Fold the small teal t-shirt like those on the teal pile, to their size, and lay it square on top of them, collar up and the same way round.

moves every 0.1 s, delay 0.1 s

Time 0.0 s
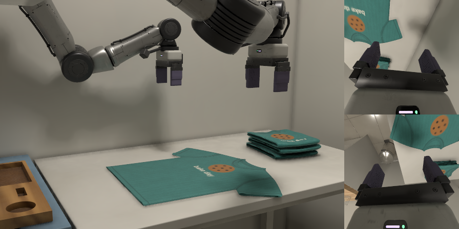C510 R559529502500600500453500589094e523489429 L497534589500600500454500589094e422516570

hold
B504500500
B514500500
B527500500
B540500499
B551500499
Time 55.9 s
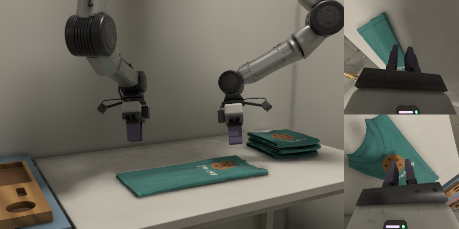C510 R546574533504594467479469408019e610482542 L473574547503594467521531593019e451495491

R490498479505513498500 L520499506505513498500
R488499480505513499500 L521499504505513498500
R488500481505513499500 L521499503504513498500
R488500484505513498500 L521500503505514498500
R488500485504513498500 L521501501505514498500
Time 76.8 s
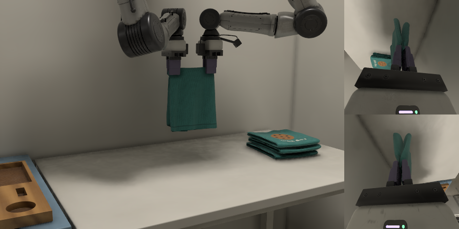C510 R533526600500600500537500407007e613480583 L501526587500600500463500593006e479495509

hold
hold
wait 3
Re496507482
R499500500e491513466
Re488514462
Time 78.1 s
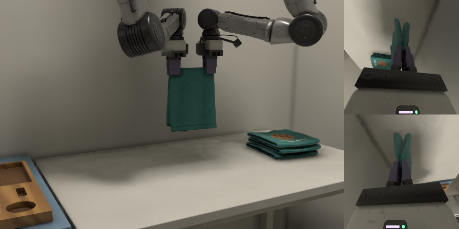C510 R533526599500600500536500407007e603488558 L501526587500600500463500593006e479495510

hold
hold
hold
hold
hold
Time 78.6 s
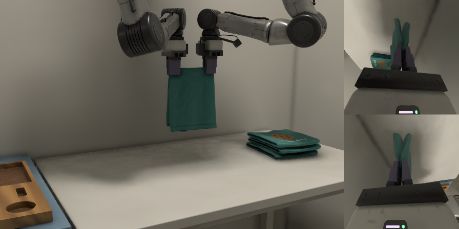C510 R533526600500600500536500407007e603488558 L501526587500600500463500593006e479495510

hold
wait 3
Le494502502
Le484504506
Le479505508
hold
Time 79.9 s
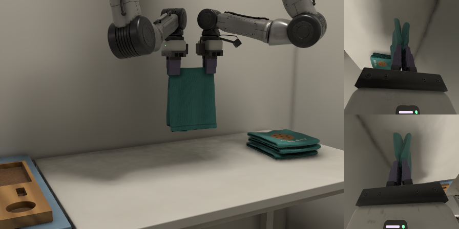C510 R533526600500600500537500407007e604489559 L501526587500600500463500593006e475496513

B502463500
B502454500
B502446500
B502441500
B502437500
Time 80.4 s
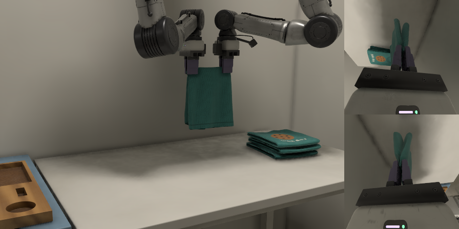C510 R554526611500600500537500407007e627489571 L523526598500600500463500593006e498496525

B502436500
B503438500
R500500500 B503443500
B501449500
B501457500
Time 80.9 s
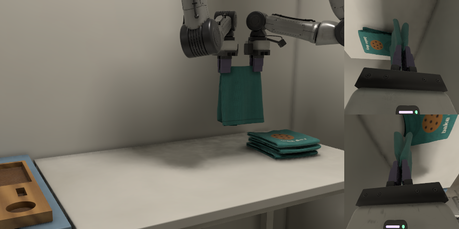C510 R584526627500600500537500407007e657489586 L552526614500600500463500593006e527496540

B502467501
B501478501
B500490500
hold
hold
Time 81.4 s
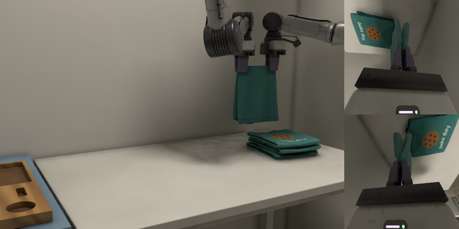C510 R596526633500600500537500407007e666489591 L565526620500600500463500593006e537496545

hold
hold
hold
hold
hold
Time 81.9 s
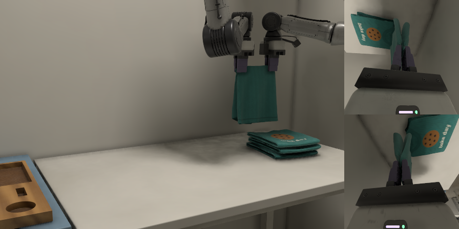C510 R596526632500600500537500407007e666489591 L564526620500600500463500593006e536496545

hold
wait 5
R502502501 L502502501
R504504502 L504504502
R507507503 L507506504
R509508504 L509508505
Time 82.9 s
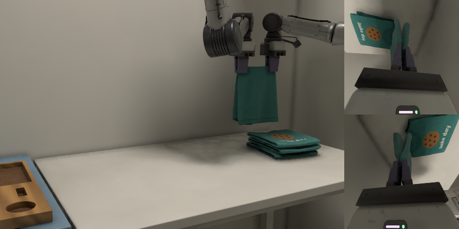C510 R597527633500600500537500407007e667488591 L565527620500600500463500593006e537496546

R510509506 L510509506
R509510506 L510509506
R508510505 L508509505
R507509503 L506509503
R504508501 L504509501
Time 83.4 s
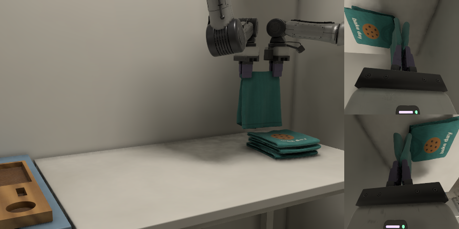C510 R602532636500600500537500407007e671486592 L570532623500600500463500593006e540496548

R503508499 L503508499
R503507496 L503507495
R504506492 L503506491
R505505487 L505505487
R506503484501500500500 L506503484501500500500
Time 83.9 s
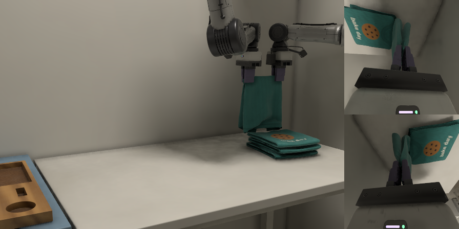C510 R604536633500600500537500407007e673485589 L572536621500600500463500593006e540496545

R507502482502500501500 L507502482502500500500
R507502481502500501500e510491481 L507503481502500501500
R508504480503499501500e510490480 L508504480503500501500
R508506480504499502500 L508506480504500501500
R508509479504500502500 L508509480504500502500
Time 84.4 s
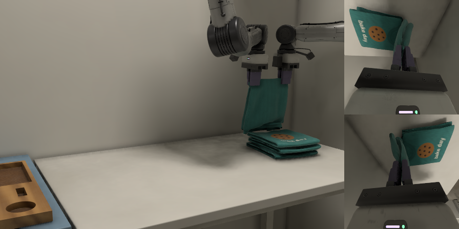C510 R608538623498600505537505407007e679479579 L576538611499600505464495593006e539495535

R508511480504500502500 L508511481504500502500
R508512480505500502500 L507513480505499502500
R508514480505500502500 L508514479505499502500
R507516480505500502500 L508516480505500502500
R507516481505499502500 L507517481505500502500
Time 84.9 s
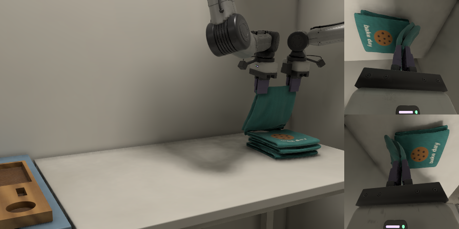C510 R612545612495599513536514408007e683473569 L580545600495599513464486592006e538494525

R508517481505500502500 L507517481505500502500
R508518482505500502500 L507517482505500502500
R507518483505500502500 L507518483505500501500
R507518484505500502500 L506518483505500501500
R506518484505500502500 L506518483505500502500
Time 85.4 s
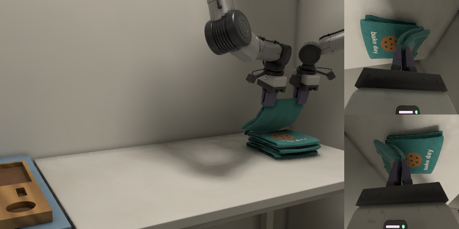C510 R616555602491597522535524410007e684469560 L584555590492597522464476590006e536492518

R506518484505500502500 L507518484505500502500
R507517485505500502500 L506518485505500502500
R506517485505500502500 L505517485505500502500
R506517485505500501500 L506517485505500502500
R506517486505500501500 L505517486505500502500
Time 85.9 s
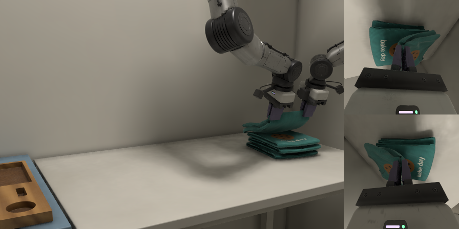C510 R619565594488594531534534412007e679467551 L587565581488594531466466588006e537491515

R505516488505500502500 L505516488505500502500
R504515489505500502500 L505514489505500502500
R504514489505500502500 L505513489505500501500
R504513489505500502500 L504513489505500501500
R504511491505500502500 L503512490504500502500
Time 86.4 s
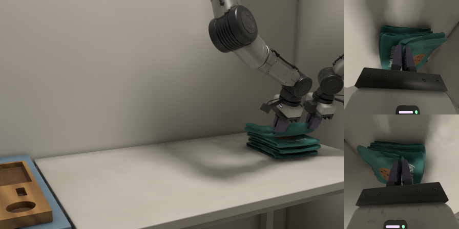C510 R622573587484590540533543416007e670467541 L590573575485590540467457584006e540491515

R504510492504500501500 L503510492503500502500
R503508494503500501500 L502508494503500501500
R502506495503500501500 L501507495503500501500
R502505495 L501505496502500501500
R501504496501500500500 L501503497
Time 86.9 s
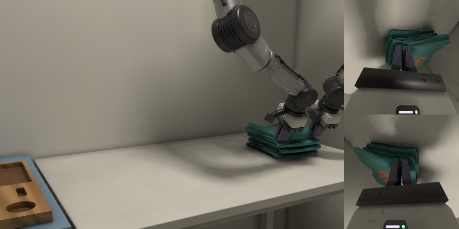C510 R623578584482587546532549419007e659466533 L592578571482587546468451581007e542491516

R501502498 L501502497500500500500
L500502497
hold
hold
R501502498500500500515 L500502497500500500515
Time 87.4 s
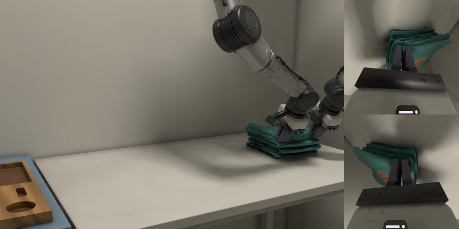C510 R623578583482587546531550419007e656466531 L592578571482587547468450581007e542491516

hold
R501501498499500499500 L499501498499500500500
hold
hold
hold
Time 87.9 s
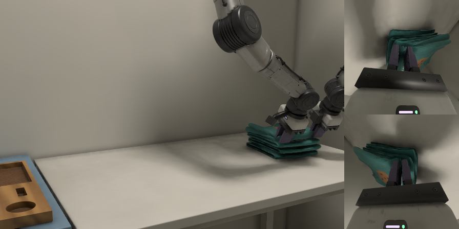C510 R623578583482587546531550419007e656466531 L592578570482587547468450581022e542491516

hold
hold
hold
L500500500
hold
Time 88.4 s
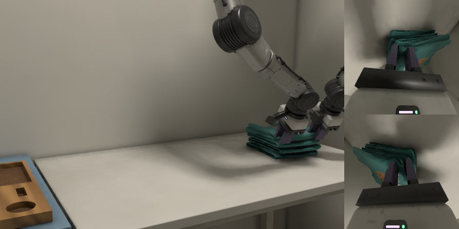C510 R624578583482587546532550419022e657466532 L592578570482587546468450581022e542491516

hold
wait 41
R500499499 L500499499
R501497498 L501497498
R501495497 L501495497
R502494496500500500497 L502494496
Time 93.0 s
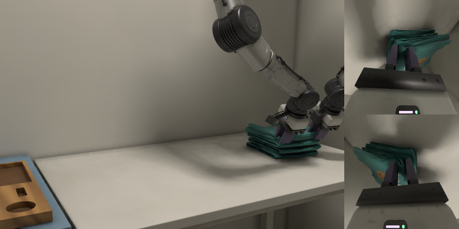C510 R624577582482587546532550419022e658465531 L592577570482587546468450581022e542490515

R502492494500500500509 L502492495
R502490494 L503490494
R503488493500500500490 L503488492
R504485492 L503485492
R503479493498500499500 L503479492497500499500
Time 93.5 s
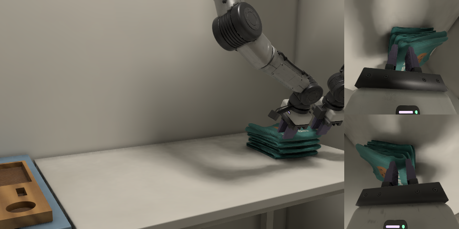C510 R625572579482587546532549419021e661459528 L593572566482587546468450581022e541489510

R503476494495500498500 L503476493494500498500
R503484496495500498500 L502484497
R500495498498500500510
hold
hold
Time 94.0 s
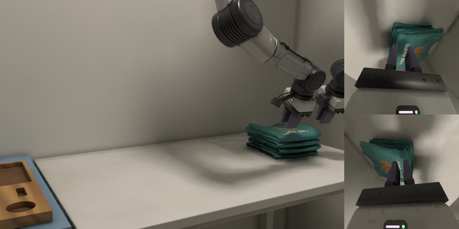C510 R626564577484590541532544416012e672455531 L594564564484590541467455583022e540487505

hold
hold
hold
hold
R500487500496500498540 L500487499496500498540
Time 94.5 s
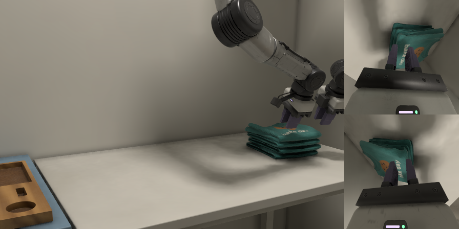C510 R626564577484590541532544416022e672455531 L594564564484589542467455583022e540487505

R500475499492500496540 L498474498491500496540
R500469499490500496540 L497469499490500496540
R497469501490500496540 L494470500490500497540
R495469504490500496540 L493470502490500496540
R496470505489500496536 L492470504490500496540e497499496
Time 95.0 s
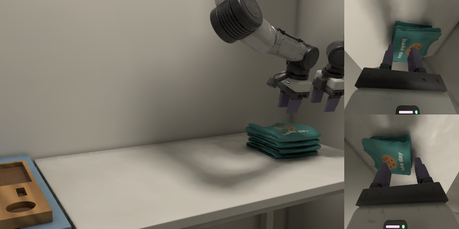C510 R625548577491596525535527410063e686451541 L592549564491596525465474590044e538484498

R495471506489499496500 L492470505490500496540
R494472507490499497500e517505527 L492472506490500496540
R495475507491500497500e517508533 L492474505490500497532
R497478507492501496500e512509531 L492477505492500497500
R496481505493500497500e506508520 L493481503493500498500
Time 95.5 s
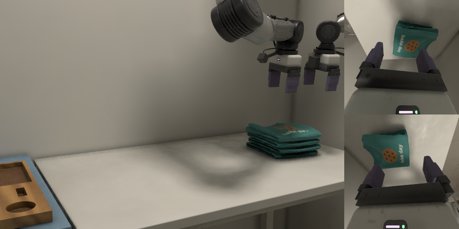C510 R623534580498600507536507407094e695453555 L587533566498600507464493593089e539483498

R496485504495500498500e501506509 L493486502494499498500
R497489503496500498500 L494490502496499499500
R497493502497500499500 L494493501498500499500
L496497500
hold
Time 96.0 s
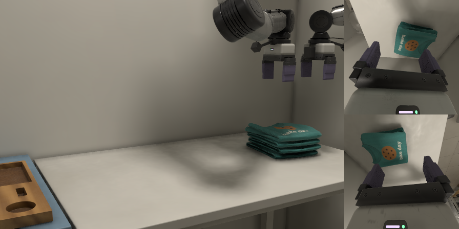C510 R621528582500600500537500407094e695455558 L584528567501600500464500593094e540483498

R500500500
hold
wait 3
R500502501500498500500
R500504503500495500500e498502500
R499507506500492499500e495505499
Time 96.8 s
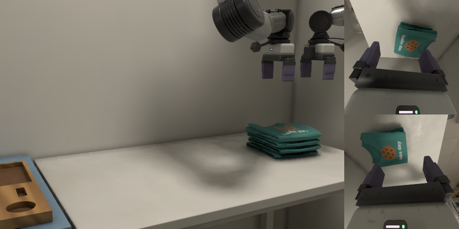C510 R621529582500600500540500408094e694456558 L584528567500600500463500593094e540483498

R499510508501489499500e494508500
R499513511501486499500e494509501
R499514513500483499500e492511502
R498516516500481499500e491512503
R497518518500479499500e490514503
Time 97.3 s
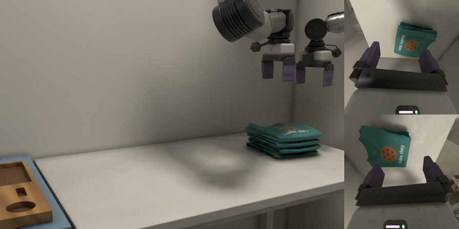C510 R620536589502600501564499423094e690461559 L584528567500600500463500593094e540483498

R498519519500477499500e489515503
R498519521500476499500e488515504
R497519522500475499500e487515505
R497519523500474499500e486516506
R497518523499475499500e486516506
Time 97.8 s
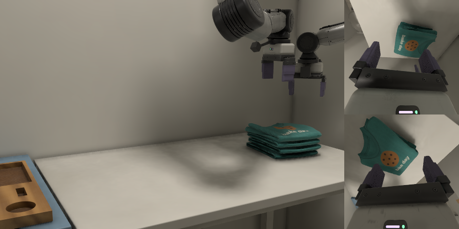C510 R619547600503600502592498460094e683470562 L584528567500600500463500593094e540483498

R496517522499475500500e485515506
R496517522499475500500e485514506
R496516522499476500500e485514507
R496513521499478501500e486512507
R496512519499480501500e488511506
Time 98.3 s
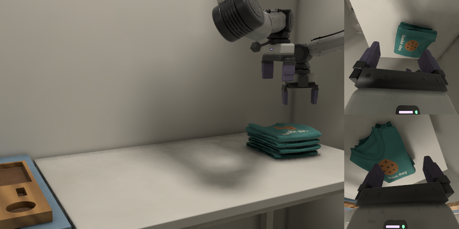C510 R617556612502600501600498505094e675478566 L584528567500600500463500593094e540483498

R496511517500482501500e489510506
R496509514500484501500e490509505
R497507512499487501500e491507504
R498505510499490501500e493505504
R498504507500492500500e495503503
